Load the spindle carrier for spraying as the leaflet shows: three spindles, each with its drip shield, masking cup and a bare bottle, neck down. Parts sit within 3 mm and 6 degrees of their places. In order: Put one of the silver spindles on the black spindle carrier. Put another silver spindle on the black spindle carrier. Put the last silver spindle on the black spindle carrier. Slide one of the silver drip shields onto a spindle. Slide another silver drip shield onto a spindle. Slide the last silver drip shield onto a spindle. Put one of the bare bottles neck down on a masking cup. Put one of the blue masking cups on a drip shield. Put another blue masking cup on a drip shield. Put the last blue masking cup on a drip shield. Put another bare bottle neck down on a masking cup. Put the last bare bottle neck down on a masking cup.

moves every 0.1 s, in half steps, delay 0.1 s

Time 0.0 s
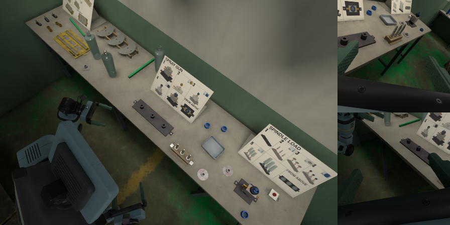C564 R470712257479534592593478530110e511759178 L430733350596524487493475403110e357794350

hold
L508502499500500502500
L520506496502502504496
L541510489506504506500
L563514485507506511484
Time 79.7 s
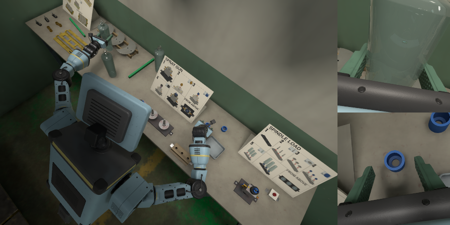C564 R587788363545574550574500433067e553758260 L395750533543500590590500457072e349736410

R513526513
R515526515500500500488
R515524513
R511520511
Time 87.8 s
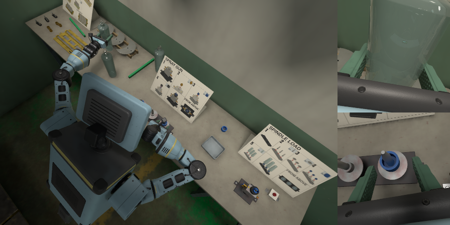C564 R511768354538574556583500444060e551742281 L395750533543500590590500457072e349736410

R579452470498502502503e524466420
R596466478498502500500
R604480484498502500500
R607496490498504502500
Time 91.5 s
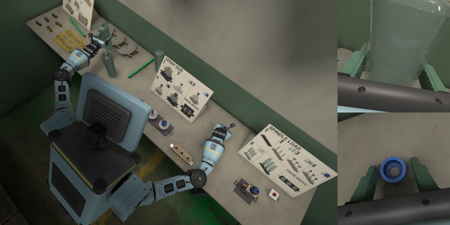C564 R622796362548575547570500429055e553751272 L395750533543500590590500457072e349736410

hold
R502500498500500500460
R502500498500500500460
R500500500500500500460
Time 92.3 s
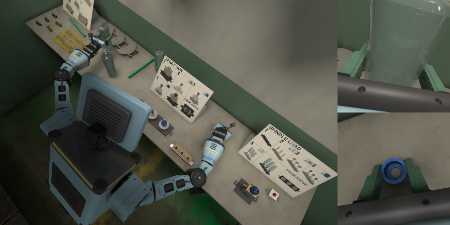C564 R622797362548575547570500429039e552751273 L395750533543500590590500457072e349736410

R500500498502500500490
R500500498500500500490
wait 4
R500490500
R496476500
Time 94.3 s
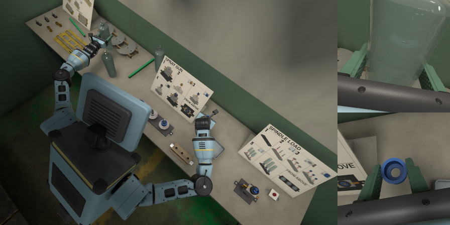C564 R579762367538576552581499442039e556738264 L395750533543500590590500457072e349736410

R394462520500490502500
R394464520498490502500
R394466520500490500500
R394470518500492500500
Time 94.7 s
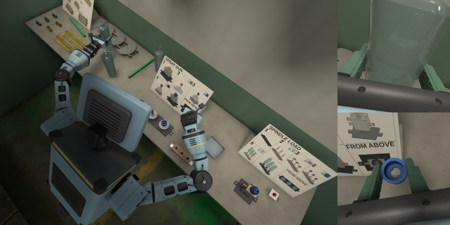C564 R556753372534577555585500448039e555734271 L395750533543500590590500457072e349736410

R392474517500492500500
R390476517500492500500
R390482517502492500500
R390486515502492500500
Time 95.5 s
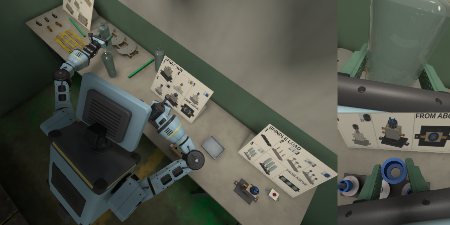C564 R508746379528575560591499458039e545727294 L395750533543500590590500457072e349736410

R425546506502494500500
R450552504502494500500
R476544500
R490530499
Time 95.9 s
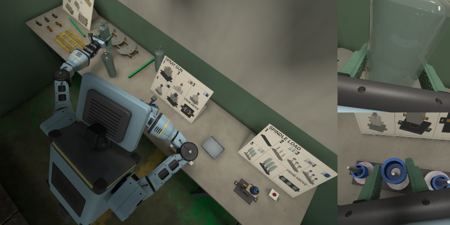C564 R492755380525574562593500462039e539731303 L395750533543500590590500457072e349736410

hold
R498504498
R500500498
hold
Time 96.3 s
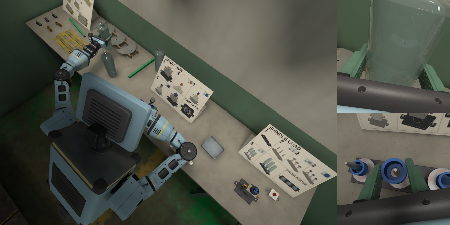C564 R490759380525574562593500463039e538734304 L395750533543500590590500457072e349736410

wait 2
R500500500
R502502502
R502506502
R502510504
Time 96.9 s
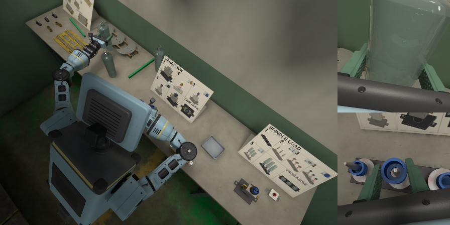C564 R491759381525574562593500463039e538734304 L395750533543500590590500457072e349736410

R504516504502500498500
R502522502
R502528500
R500532500
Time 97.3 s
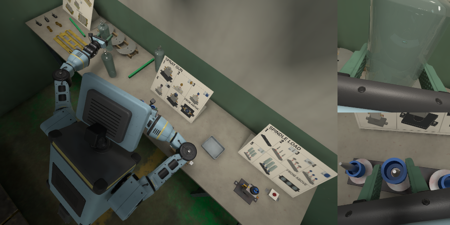C564 R491764381525574563593500463039e538736303 L395750533543500590590500457072e349736410

R500540500
R500544500
R500544500
R500542498e500518496
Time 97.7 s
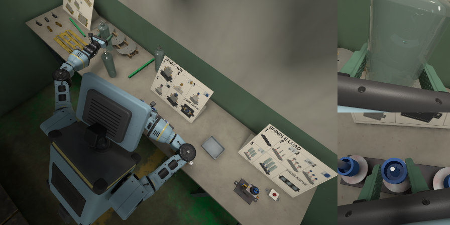C564 R491773382525574563593500463039e538741303 L395750533543500590590500457072e349736410

R502534498
R500526498
R500516498
R500508500500500500522
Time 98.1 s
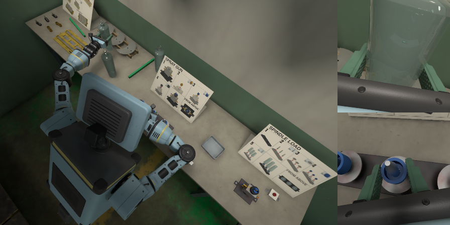C564 R491780382525574563593500463039e539745302 L395750533543500590590500457072e349736410

hold
R500500498
hold
hold
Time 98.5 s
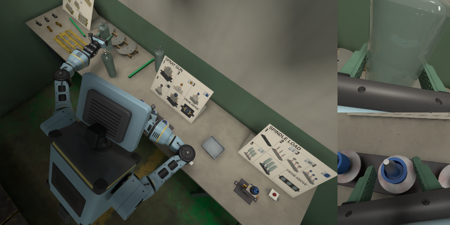C564 R491780382525574563593500463061e538746302 L395750533543500590590500457072e349736410

hold
R498494494 L507488491496502496500
R497486488 L513476483491504487500
R494474479 L522452474482506478500
R490468471 L529438468476508474500
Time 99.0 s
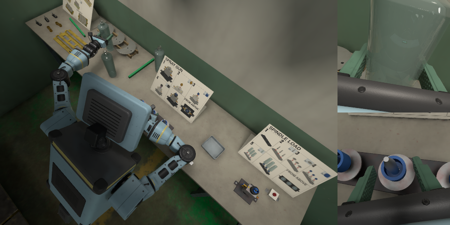C564 R491778380525574563593500463061e539745302 L397747531545502589589492455072e347735409

R492470471500502500500 L524438472480506476500
R496476476e500494502 L515454483485504483500e490474495
R498478478498502502500e504484496 L513460487487504485500e494484498
R500478478 L515460487487506485500e494492498
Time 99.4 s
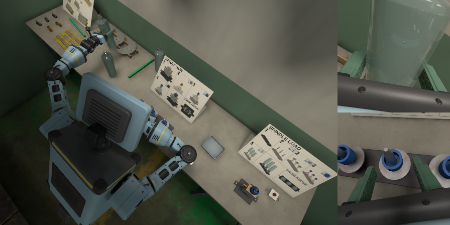C564 R489772374526574562592500462061e540743301 L401735526549507587584471455072e343730408

R500476476 L513458485485506485500e496492498
R513464461498504500500 L520432481480506478500
R533454440496506502500 L530412476472506470500
R556454432496508502500 L538394471467506465500
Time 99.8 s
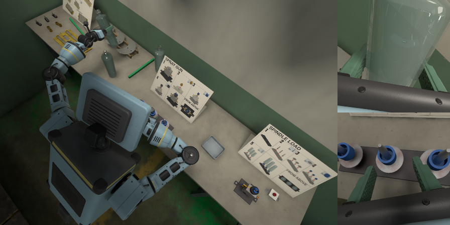C564 R491765367527575561592500460061e542738299 L405724522554511583576452457072e342727407

R574468432496508502500 L538396471467506467500
R585486437498508500500e546492403 L538396473466506469500
R591502443498508500500e543504393 L540400471466506469500
R596518450500508500500e533514386 L547398468466504469500
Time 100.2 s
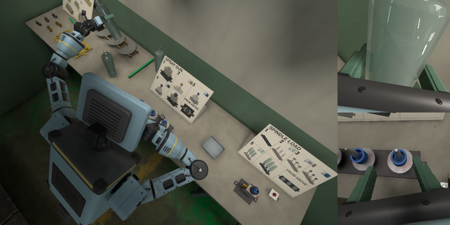C564 R507760353529576558589500455061e552735282 L413702516562518576559425470072e347719408

R596532453502508500500e521520385 L551404466466504473500
R596538455502508498500e516520381 L557408462468504473500
R594538455502508498500 L561414459468504475500
R590532457504508498500 L568424455468504475500
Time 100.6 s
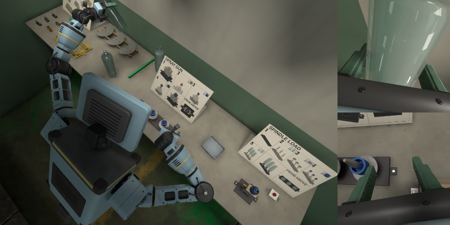C564 R529766343533576557586500450061e557739256 L425682509569522569540409489072e358708409

R582524458504506496500 L576430450468504475500
R563514465504504496500 L583444446468504477500
R540506475 L585456441468504479500e547460490
R519502487502502500500 L589470439467504481500e539468487
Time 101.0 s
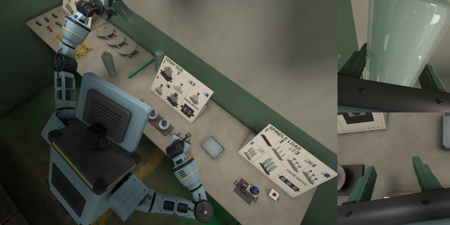C564 R544771335537573557584500446061e556741236 L443668498576525560523403512072e370698408

R506500496 L591478437467506481500e537478489
L591488435469506482500
L590498433469506482500
L590506431469506483500
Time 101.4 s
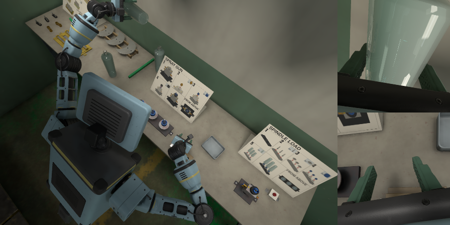C564 R546771334537573558584501446061e556741232 L463665484582527551510407534072e378693406

L590512431469506485500
R500500498 L588518429471506486500
L584522428471506486500
L582526426471508486500
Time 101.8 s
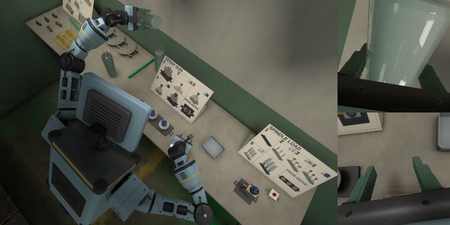C564 R546771334537573558584501446061e556741232 L483668469587528541501416555072e383693406

L578528424473508486500
L574534424473508488500e516502499
L572538422473508488500e516498497
L569540417473508488500
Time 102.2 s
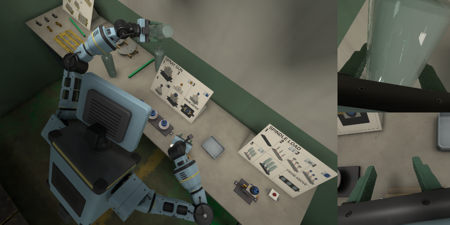C564 R546771334537573557584501446061e556741232 L501676453592526530497430571072e387694406

L563542417475508490500
L557544414475510490500
L551546412475510490500
L543548409475510492500
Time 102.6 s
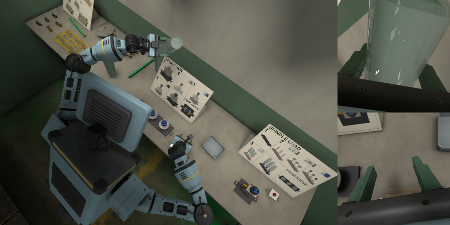C564 R546771334537573558584501446061e556741232 L515686435595523519497445584072e390694406

L536548405475512492500e507484491
L523546410479512492500
L513542415481510492500
L507540414481510492500
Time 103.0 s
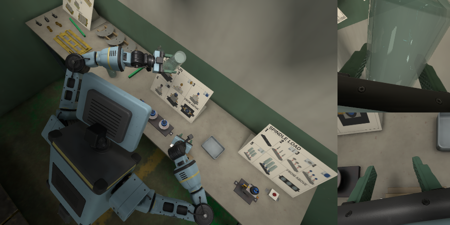C564 R546771334537573558584501446061e556741232 L522697415598519507501461592072e392691404

L499544408478512494500
L492548403478512494500e504472476
L484550402479514492500e500498498
L478552402479516492500e497520518
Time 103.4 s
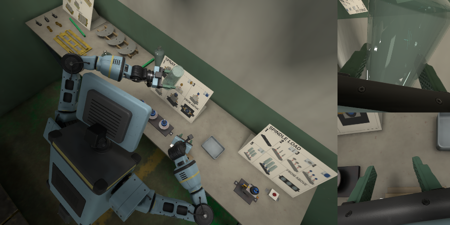C564 R546771334537573558584501446061e556741232 L522707395599514495508476597072e393679395

L474550402479516492500e495540532
L476550404481516492500e501560542
L479554408481516492500e508578549
L486554421483516493500e518592548
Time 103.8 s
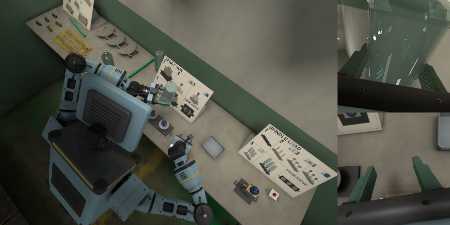C564 R546771334537573558584501446061e556741232 L517719374598506483518490598072e393686401

L497552436484514495500e527586536
L507540456488510495500e528562520
L512528473494506498500
L509516489498504498500
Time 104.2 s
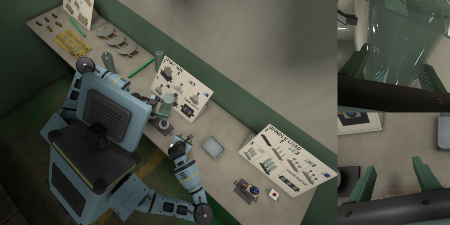C564 R546771334537573557584501446061e556741232 L517730361597501474526500597072e398703408

L504502496
hold
hold
hold
hold
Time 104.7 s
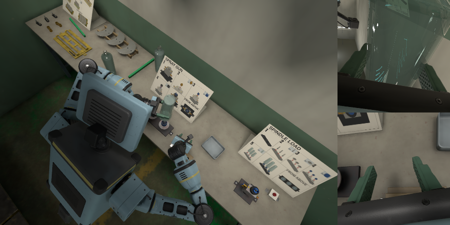C564 R546771334537573558584501446061e556741232 L518731361596500473527500596072e400706409

hold
R498500502 L498500500
hold
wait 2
L498498500498500500500
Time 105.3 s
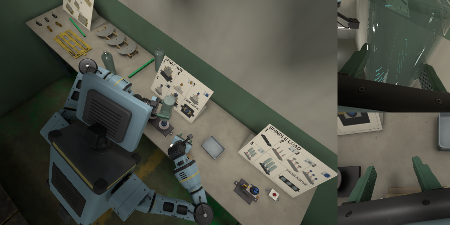C564 R546771334537573558584501446061e556741233 L518731361596500473527500596072e400706409

L496502500496500500500
L496506502
L498508502498500500500
L498508500
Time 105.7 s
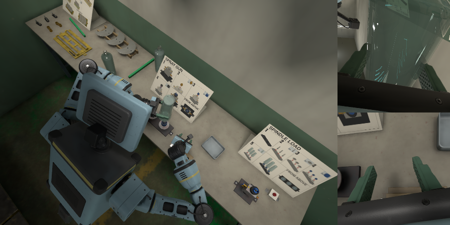C564 R546771334537573558584501446061e556741233 L517732361596499473527501596072e400708409

L498508500
L500508500
L500510500
L500510500
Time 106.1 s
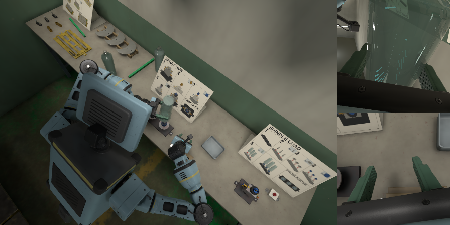C564 R546771334537573558584501446061e556741233 L517735361596499473527502596072e400710410

L498510500
L498508500
L500508500
L500510500e506504498
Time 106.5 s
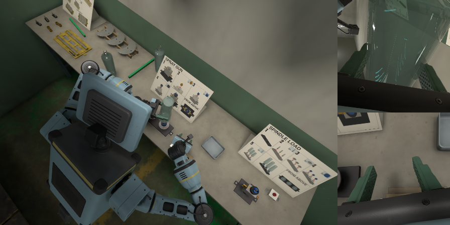C564 R546771334537573558584501446061e556741233 L517737361596499473527502596072e400712411

L500510498e506504498
L498510498e502502500
L498510500e502504500
L498508500
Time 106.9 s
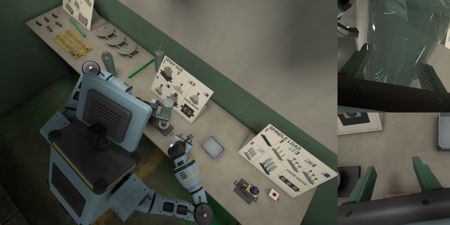C564 R546771334537573558584501446061e556741233 L517740361596499473527502596072e401714411

L500510500
L500510500
L500510500
L498508500
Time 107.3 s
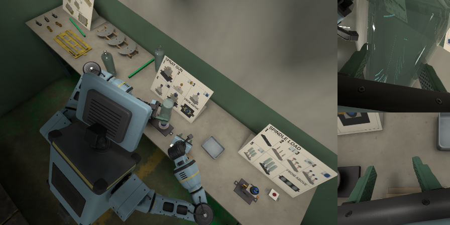C564 R546771334537573558584501446061e556741233 L517742361596499473527502596072e401716411

L498508500
L500510500
L500510500
L498508500
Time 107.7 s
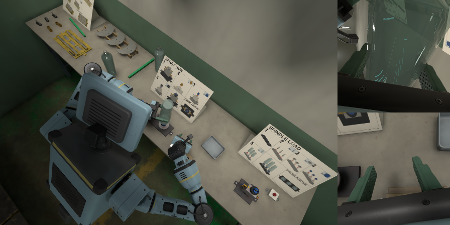C564 R546771334537573558584501446061e556741233 L517745361596499473527502596072e401718411

L498508500
L500510500e502502500
L500510500e508502497
L500510500
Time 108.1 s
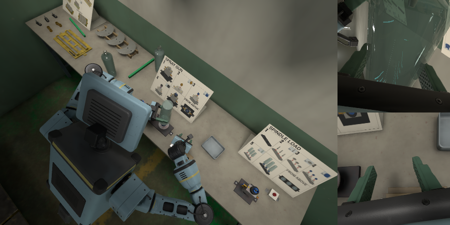C564 R546771334537573558584501446061e556741233 L517747361596499473527502596072e402720412

L498510500
L498510500
L498508500
L500510500
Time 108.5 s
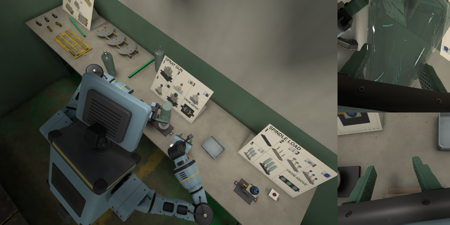C564 R546771334537573558584501446061e556741233 L517750361596499473527502596073e402721412

L500512500
L500498500
hold
hold
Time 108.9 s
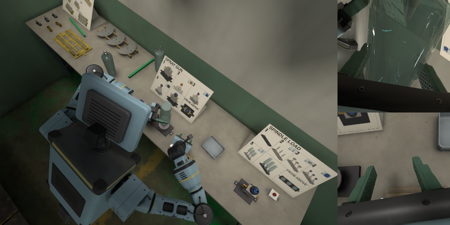C564 R546771334537573558584501446061e556741233 L517750361596499473527502596072e402722412

hold
hold
hold
L498500500498500500521
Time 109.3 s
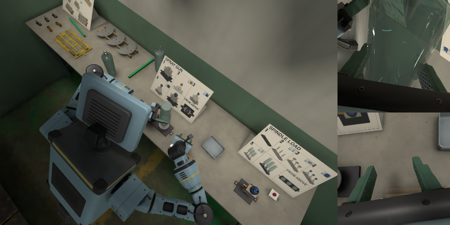C564 R546771334537573558584501446061e556741233 L517750361596499473527502596072e402722412

hold
L500500498
hold
hold
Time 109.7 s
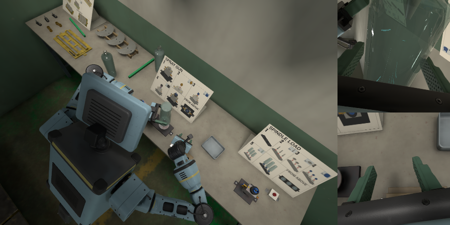C564 R546771334537573558584501446061e556741233 L517750361596499473527503596093e402722412

hold
L496500502
L492500501
L484500505
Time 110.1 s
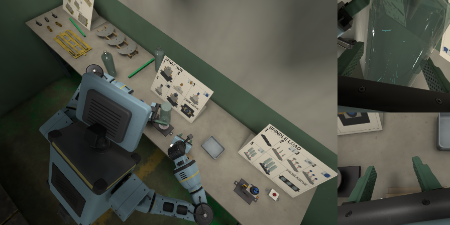C564 R546771334537573558584501446061e556741233 L517750361596499473527503596093e402722412

L475502508
L463502511e463498509
L455500512e453496510
L447498516e441500511
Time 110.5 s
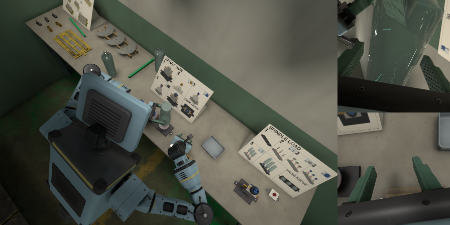C564 R546771334537573558584501446061e556741232 L511750363596499473527503596093e396722413

L442498519e435506509
L440496525502504502500e421506508
L439488531504508504500e405518504
L445484534506508504500e406534500
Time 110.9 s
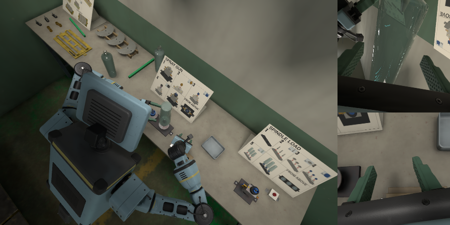C564 R546771334537573558584501446061e556741233 L499749367596500472528502596093e382723415

L464486527504506502500
L478488518504506500500
L487490517504504502500
L487488515502504502500
